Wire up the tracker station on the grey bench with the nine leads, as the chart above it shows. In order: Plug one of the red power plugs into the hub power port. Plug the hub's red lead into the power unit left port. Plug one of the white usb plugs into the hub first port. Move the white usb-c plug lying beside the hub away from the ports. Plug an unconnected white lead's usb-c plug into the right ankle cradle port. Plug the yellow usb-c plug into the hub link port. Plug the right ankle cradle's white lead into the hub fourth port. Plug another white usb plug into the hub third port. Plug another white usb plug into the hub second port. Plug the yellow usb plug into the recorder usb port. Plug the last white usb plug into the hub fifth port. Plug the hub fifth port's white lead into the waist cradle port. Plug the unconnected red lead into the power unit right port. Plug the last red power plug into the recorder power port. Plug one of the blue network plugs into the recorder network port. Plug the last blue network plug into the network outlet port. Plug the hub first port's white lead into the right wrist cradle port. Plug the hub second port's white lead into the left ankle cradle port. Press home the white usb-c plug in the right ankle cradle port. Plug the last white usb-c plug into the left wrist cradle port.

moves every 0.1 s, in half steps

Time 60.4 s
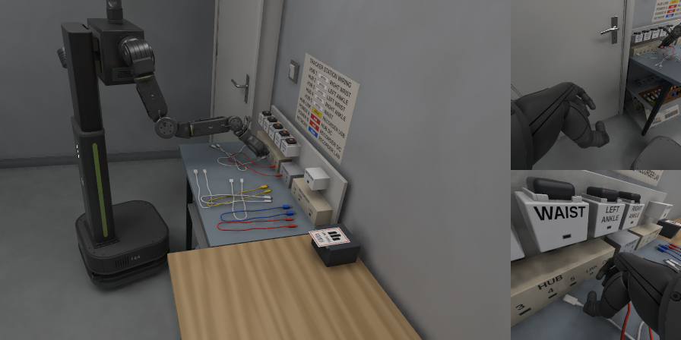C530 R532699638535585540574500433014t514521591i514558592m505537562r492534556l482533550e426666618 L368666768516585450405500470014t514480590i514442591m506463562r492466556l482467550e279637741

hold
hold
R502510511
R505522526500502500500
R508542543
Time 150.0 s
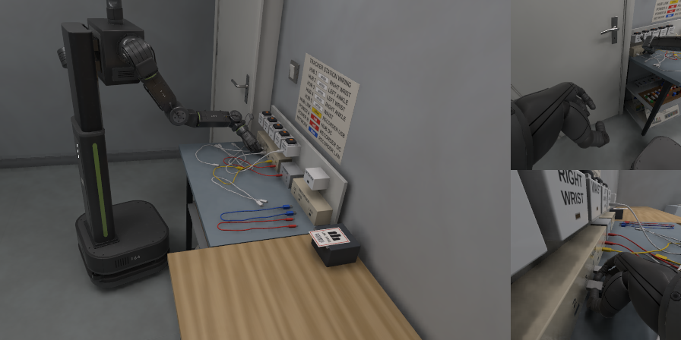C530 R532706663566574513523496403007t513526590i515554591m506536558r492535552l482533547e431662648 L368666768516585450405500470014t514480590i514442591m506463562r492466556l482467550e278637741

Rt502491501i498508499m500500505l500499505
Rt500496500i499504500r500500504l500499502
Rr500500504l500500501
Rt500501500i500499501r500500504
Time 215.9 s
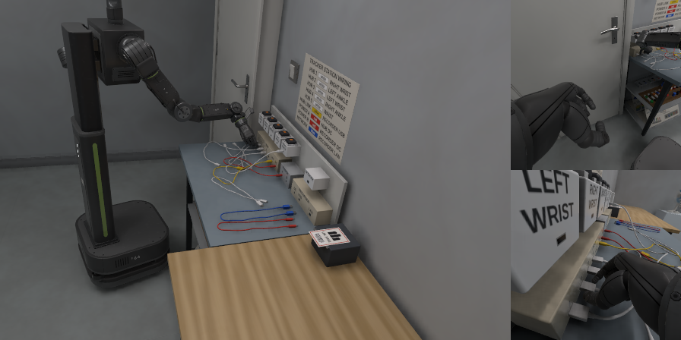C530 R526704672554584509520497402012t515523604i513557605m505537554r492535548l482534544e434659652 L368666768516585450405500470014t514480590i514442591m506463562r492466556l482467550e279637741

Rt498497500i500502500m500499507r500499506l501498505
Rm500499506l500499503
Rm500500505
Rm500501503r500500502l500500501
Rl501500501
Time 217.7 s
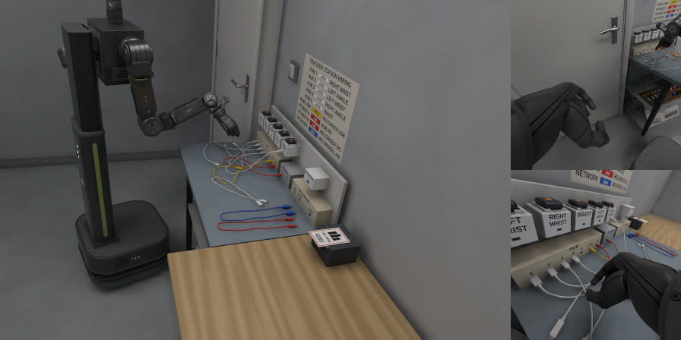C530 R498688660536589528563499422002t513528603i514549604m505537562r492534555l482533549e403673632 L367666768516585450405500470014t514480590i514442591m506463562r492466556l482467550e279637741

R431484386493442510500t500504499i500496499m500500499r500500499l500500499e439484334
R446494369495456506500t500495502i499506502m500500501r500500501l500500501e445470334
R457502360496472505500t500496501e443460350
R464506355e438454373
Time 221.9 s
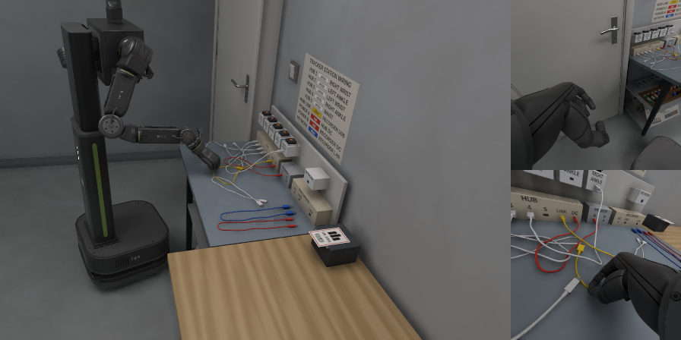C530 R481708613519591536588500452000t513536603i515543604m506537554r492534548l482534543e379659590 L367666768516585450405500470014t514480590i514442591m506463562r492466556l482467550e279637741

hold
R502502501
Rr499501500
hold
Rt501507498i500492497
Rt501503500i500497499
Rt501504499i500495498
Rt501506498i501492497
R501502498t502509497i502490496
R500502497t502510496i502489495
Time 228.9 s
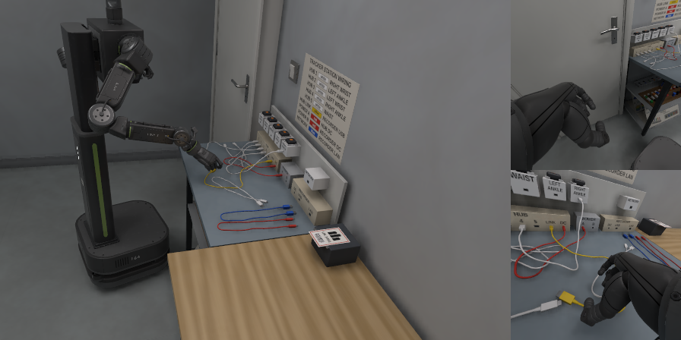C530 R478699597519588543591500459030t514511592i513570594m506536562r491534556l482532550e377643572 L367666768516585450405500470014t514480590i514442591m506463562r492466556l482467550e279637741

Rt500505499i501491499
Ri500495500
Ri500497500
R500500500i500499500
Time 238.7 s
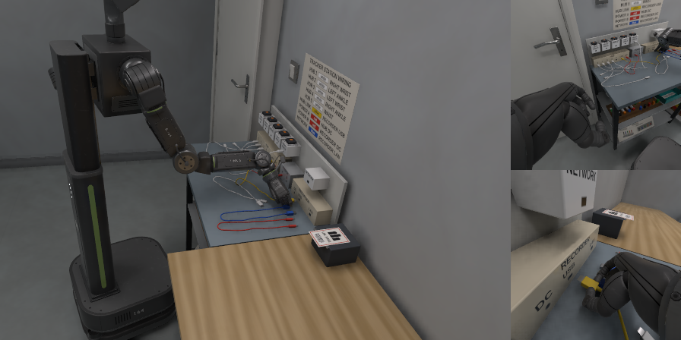C530 R559707554549586516531500405005t518525591i515549592m506538553r491536547l481535543e457665550 L395666685516585450405500470014t514480590i514442591m506463562r492466556l482467550e305637658

hold
Rt500519489i504482487
R501500498t499515492i503486490m500501499r500500499l500501499
Rt499511495i502489493
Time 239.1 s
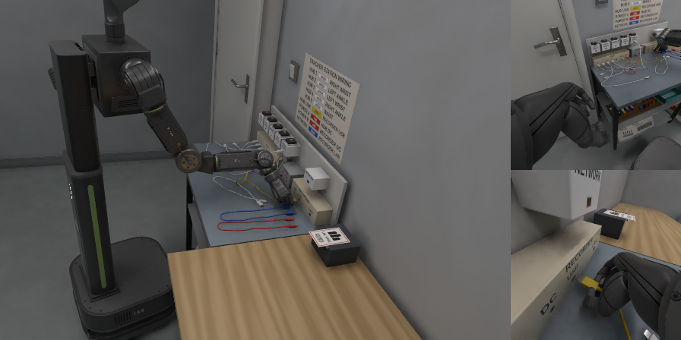C530 R560708555549586516530500405005t518525591i515549592m506538553r491536547l481535542e459664549 L394666685516585450405500470014t514480590i514442591m506463562r492466556l482467550e305637658

Rl501500500
hold
hold
hold
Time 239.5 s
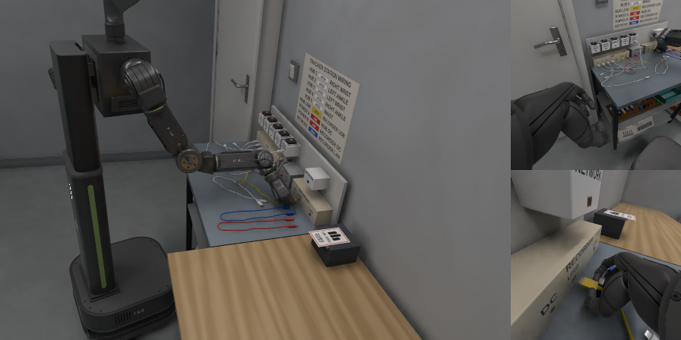C530 R560708555549586516530500405006t516525591i518549592m506539552r491536546l482535542e459664549 L395666685516585450404500470014t514480590i514442591m506463562r492466556l482467550e305637658

R503498500496498502500
R506498502494498505500
R509498502494498505500
R509498502
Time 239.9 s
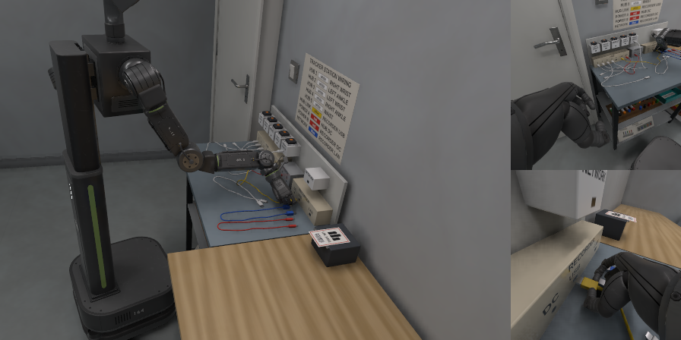C530 R561708555547587514531498405006t516525591i518549592m506539552r491536546l482535542e460663550 L395666685516585450404500470014t514480590i514442591m506463562r492466556l482467550e305637658

R509498502
R509498502
R506498502
hold
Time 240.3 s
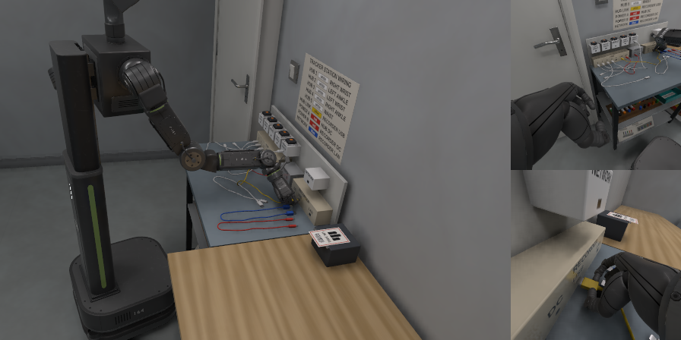C530 R562708555547587513531498405006t515525591i518549592m506539552r491536546l482535542e462662550 L394666685516585450404500470014t514480590i514442591m506463562r492466556l482467550e305637658

Rt503513493i501486490m500499501r500500501
Rt503516492i501484488
Rt504518490i503483487
Rt504521488i505482486
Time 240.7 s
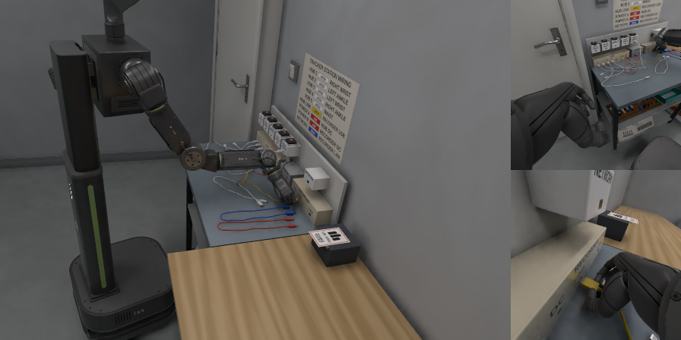C530 R562708556547587513531498405006t516525591i515549592m506538553r491536547l482535542e462662551 L394666685516585450404500470014t514480590i514442591m506463562r492466556l482467550e305637658

Rt503523487i505480485
Rt503524486i505480484
hold
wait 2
R504496501500504500500t503526483i506478481
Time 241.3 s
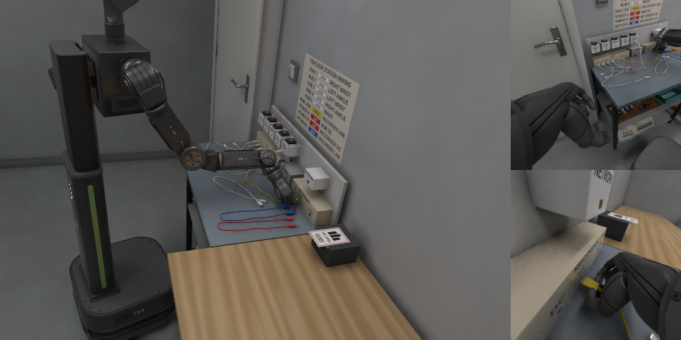C530 R562708556547587513531498405006t517525591i515548592m506538553r491536547l482535542e462662551 L394666685516585450404500470014t514480590i514442591m506463562r492466556l482467550e305637658

R508494503500510500500t503528481i506476479
R509494504500514500500t504529480i507476478
R514496505500516500500
R518498506500518500500
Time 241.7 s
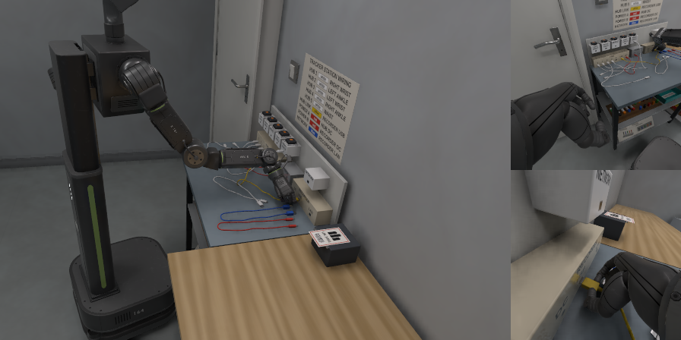C530 R563707556547588510525497403005t516525591i515549592m506538553r491536547l482535542e464661553 L394666685516585450404500470014t514480590i514442591m506463562r492466556l482467550e305637658

R521498506500518500500
R524496505501516498500
R525498506501512498500t504528479
hold
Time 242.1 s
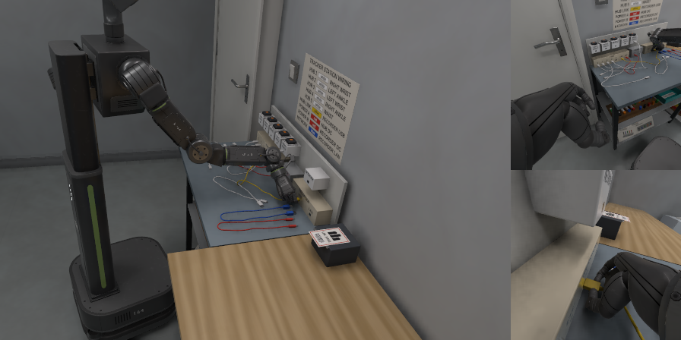C530 R564707557548587506518498402005t514526591i515550592m506538553r491536547l482535542e468657556 L394666685516585450404500470014t514480590i514442591m506463562r492466556l482467550e305637658

hold
hold
R510498503500500500500t508525482i507473476
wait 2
R504500498500490500500
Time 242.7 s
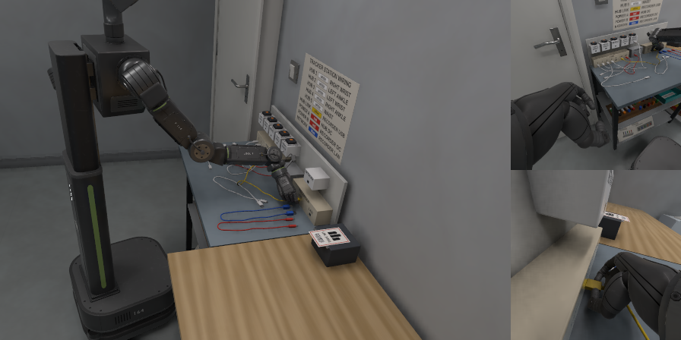C530 R565707557548587506516497401004t511528590i515551592m506538553r491536547l482535542e469656557 L394666685516585450404500470014t514480590i514442591m506463562r492466556l482467550e305637658

R499500494500480500500
R496500495500476500500
R495500494500480500500
R495498496500486500500
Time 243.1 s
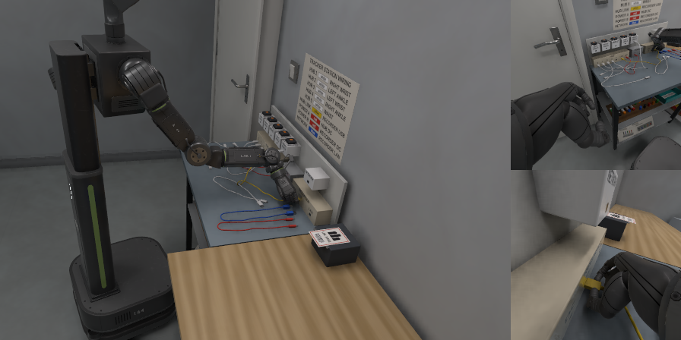C530 R565707557548587510524497403004t513527590i515551592m506538553r491536547l482535542e466659554 L394666685516585450405500470014t514480590i514442591m506463562r492466556l482467550e305637658

hold
hold
hold
Rt505524483i506474478
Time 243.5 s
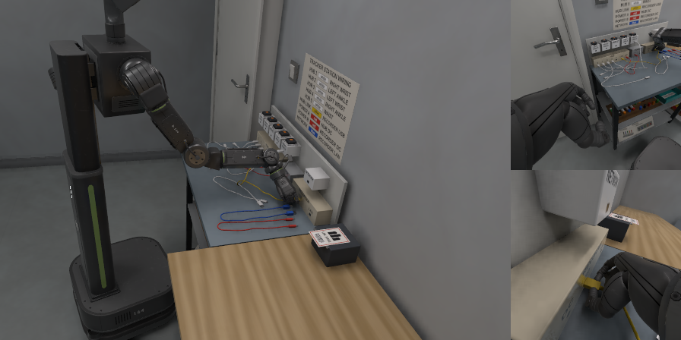C530 R564707557547587512529497404005t514527590i515551592m506538553r491536547l482535542e465660553 L395666685516585450405500470014t514480590i514442591m506463562r492466556l482467550e305637658

Rt505522485i506476481r500500499
hold
Rt505525483i507475479
R500498497t504527481i507474478
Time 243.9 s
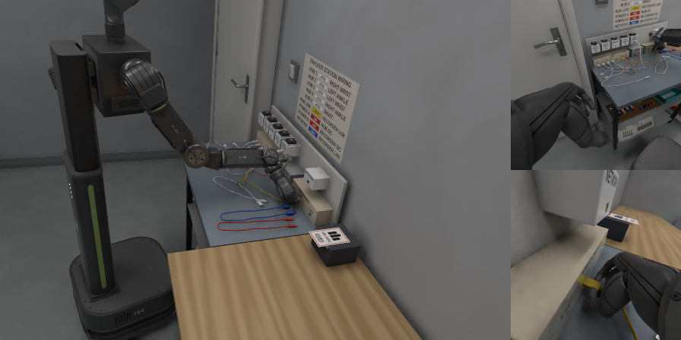C530 R564707557547587512529497404005t515526591i515550592m506538553r491536547l482535542e464660553 L395666685516585450404500470014t514480590i514442591m506463562r492466556l482467550e305637658

hold
Rt503523486i505478483 L498500499t500501500i500498500
Rt501509496i502490495 L500508507500492500500
Rt500499500i499500500 L498518519500482500500i500499500
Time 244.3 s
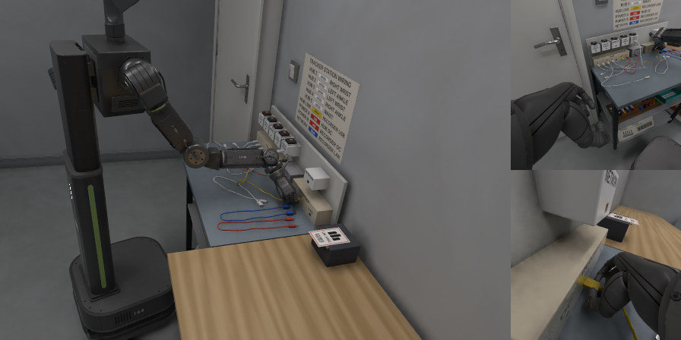C530 R564707557547587512529497404005t515526591i515550592m506538553r491536546l482535542e464660553 L394666685516585450405500470015t514480590i514441591m506463562r492466556l482467550e305637658

Rt500499500i499501500 L499532534502462501500
Rt501498500i500502500 L496542545502444501500
Rt501498500i500502500 L497548550504428501500
R500500497t500495499i499505499m500500501r500500501l500500501 L497548550504420501500
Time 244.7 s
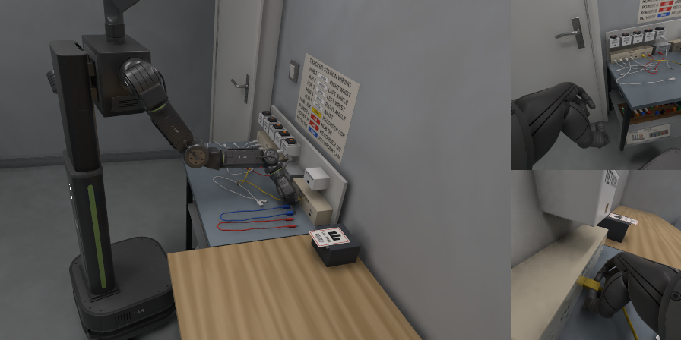C530 R564707557547587512529497404008t515524591i515552592m506538553r491536546l482535542e464660553 L395671690525585454412500452016t514481590i514440591m506463562r492466556l482467550e305640653

R497496498t499495499i499507499m500499505r500499503l500499503 L497548548503418502500
R491488496t499497500m500498506r500497504l501497503 L498546546503416502500
R479466492500494500500t499500500m500499506r500499504l500499503 L498546546503416502500
R462444487500486500500m500500505l500500502 L500546547505416504500
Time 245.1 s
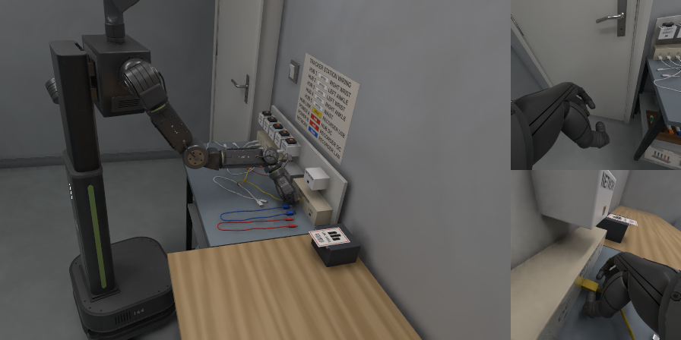C530 R564706556547587512529497404015t515519591i514558591m506536558r492534550l482533545e463661552 L395679699540586469440499420016t514481590i514440591m506463562r492466556l482467550e309648641

R443422480501470498500r500500502l500500502 L498548549503416502500
R424412475501452498500r500500502 L500550550502418504500e581566446
R409414474501434498500l501500501e402532384 L500546547502432504500e560546473
R400424480501424498500i500499500r500500502l501500501e401518366 L500538540503448502500e537526498
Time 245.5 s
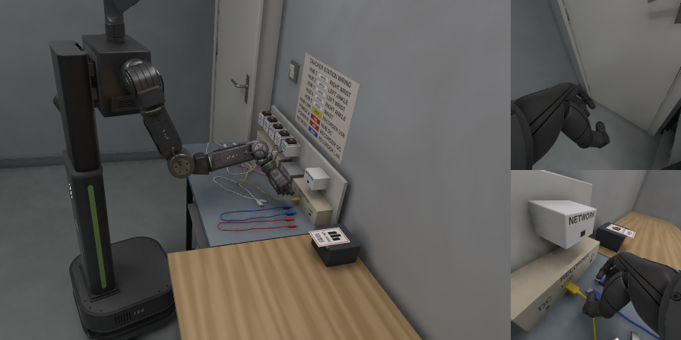C530 R554693553544587522548498412015t514520590i514559591m506536562r492534553l482533548e451667541 L395687708548587491484499401016t514481590i514440591m506463562r492466556l482467550e321658632

R395436486501416498500l500500501e405500354 L500524527502468501500e520514503
R393446492503412500500l500500501e410482350 Le510508503
R394454495503410500500r500500501l500500502e420462347
R392460497503410500500e428444346 L499502502
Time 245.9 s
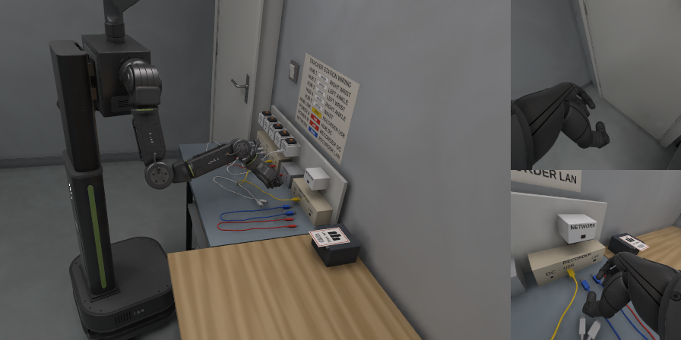C530 R538685551531587539581498441014t514520590i514558591m506536562r492534555l482533549e437666519 L395690712549587498497500400016t514481590i514440591m506463562r492466556l482467550e323660633

R394462498504410501500
R396462499504410501500
R397462500504408501500
R399462502504410501500
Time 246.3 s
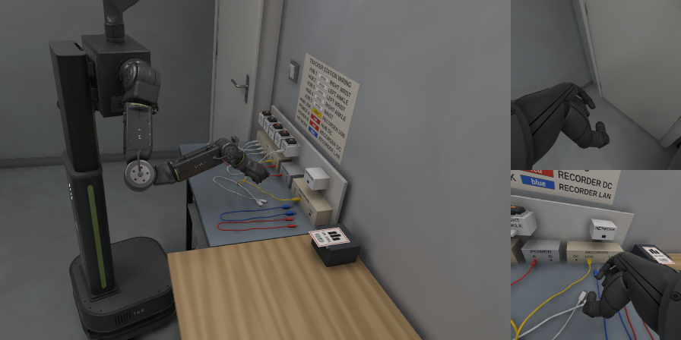C530 R521679551510586549599498484014t514520590i514558591m506536562r492534555l482533550e429655497 L395690712549587499498500400016t514481590i514440591m506463562r492466556l482467550e323660633

R397462500503410502500
R394462501505412504500
R392462501505412504500e486408435
R389460502505414504500
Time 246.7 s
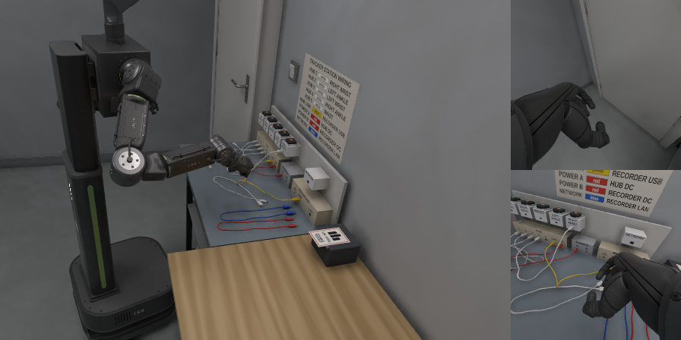C530 R504674551485586549595499530014t514520590i514558591m506536562r492534555l482533550e426638482 L395690712549587499498500400016t514481590i514440591m506463562r492466556l482467550e323660633

R383458502503418502500e472462477
R380458500503424502500e463486492
R393464500503438502500e461498498
R416472499503454502500e467498500
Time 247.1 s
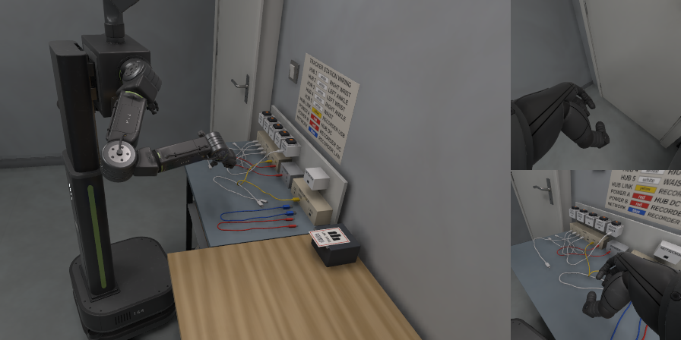C530 R488669551468585541579500562014t514520590i514558591m506536562r492534555l482533550e420633479 L395690712548587499498500400016t514481590i514440591m506463562r492466556l482467550e323660633

R446480499502472501500
hold
hold
hold
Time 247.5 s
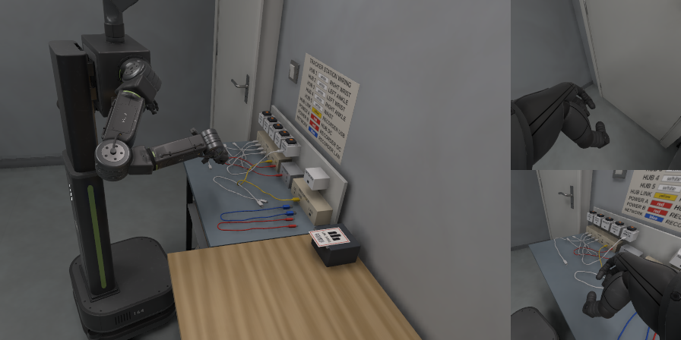C530 R479666550462585536568499573014t514520590i514558591m506536562r492534555l482533550e418633479 L395690712549587499498500400016t514481590i514440591m506463562r492466556l482467550e323660633

hold
hold
R499500502
hold
R498500503 L500500503
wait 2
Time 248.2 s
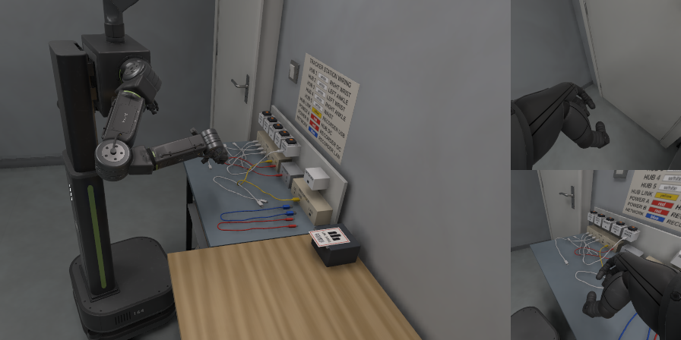C530 R479666551462585536568499573014t514520590i514558591m506536562r492534555l482533550e418633479 L395690712548587499498500400016t514481590i514440591m506463562r492466556l482467550e323660633

hold
hold
B500498497
B499492488
B497484473
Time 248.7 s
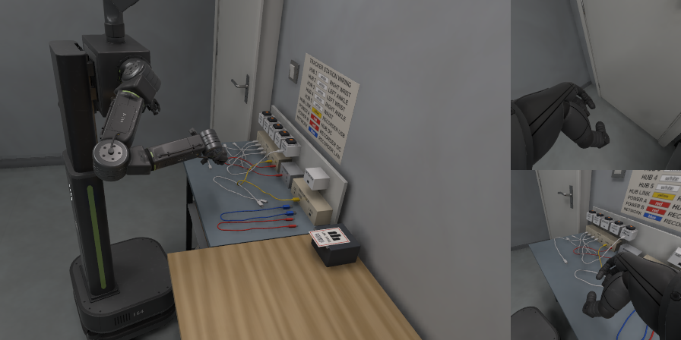C530 R479666549462585536569500573014t514520590i514558591m506536562r492534555l482533550e417633478 L397691711549587498496499400016t514481590i514440591m506463562r492466556l482467550e325660633

B495474457
B493466444
B491460435
R499500494 B490457429
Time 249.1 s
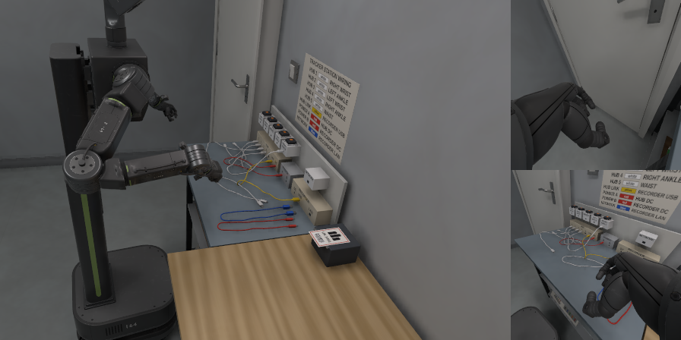C530 R477666521468585542579500561014t514520590i514558591m506536562r492534555l482533550e405633461 L421691694548587491481500402016t514481590i514440591m506463562r492466556l482467550e337660628

B490455425
L497500500 B490455425
B491457429
B492462437
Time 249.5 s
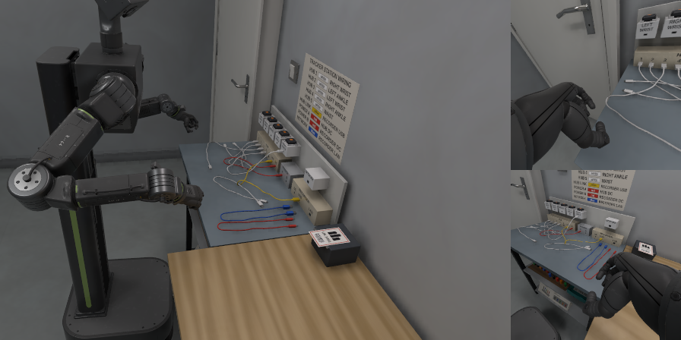C530 R466666479479585549591499541014t514520590i514558591m506536562r492534555l482533550e384633440 L453690660544588480459500409016t514481590i514440591m506463562r492466556l482467550e354660617

B493469448
B495477461
B497485476
L501504506500500500500 B499493489
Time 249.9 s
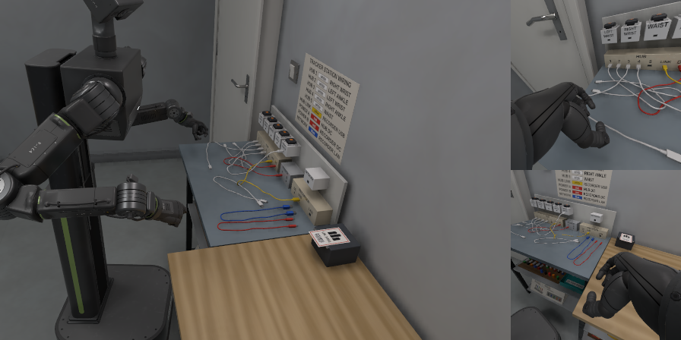C530 R458666463484585550595499532014t514520590i514558591m506536562r492534555l482533550e371633430 L463690644542587476450500414016t514481590i514440591m506463562r492466556l482467550e362660610

B502493489
B505487477
B508477461
R504504491502500501500 B510469448
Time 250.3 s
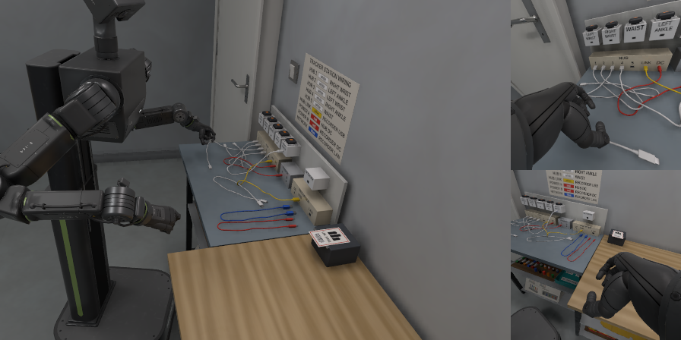C530 R455665452488585551597499524014t514520590i514558591m506536562r492534555l482533550e366633426 L474691632540587472443500418016t514481590i514440591m506463562r492466556l482467550e369660606

R503504490 B512462437
B513457429
B513455426
L499498502 B513456426
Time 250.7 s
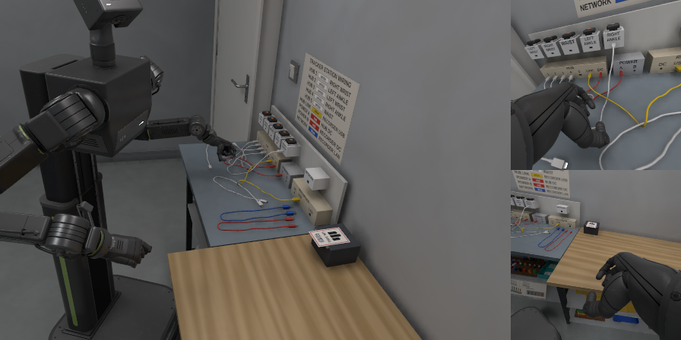C530 R442666421498585553600500504014t514520590i514558591m506536562r492534555l482533550e350633415 L497691594533588465427500431016t514481590i514440591m506463562r492466556l482467550e388660591

B512458430
R498498503 B511462436
B510468447
B508476459
